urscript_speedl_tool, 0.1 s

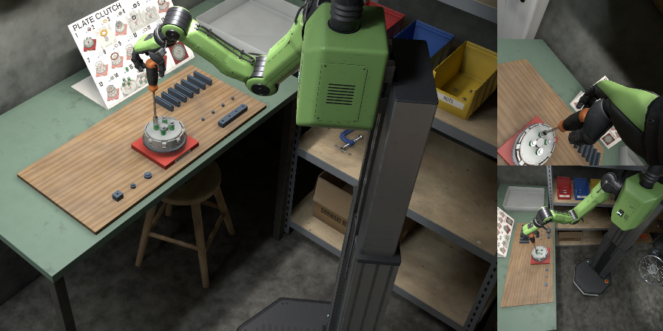R -233 1155 1603, 8 99 15, -88 0 47, 49, tips 15 15 125, 23 78 125, 6 79 125, -10 40 66. Base. Camera 2317, 3 69 73, 100 -4 0

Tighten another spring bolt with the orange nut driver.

speedl(in_tool([0.002, 0.009, 0.000, -0.01, -0.03, -0.01]), a=5)
rq_move(125)
set_thumb([0.000, 0.000, 0.000])
set_index([0.000, 0.000, 0.000])
set_middle([0.000, 0.000, 0.000])
set_ring([0.000, 0.000, 0.000])
set_base([0.000, 0.000, 0.00])
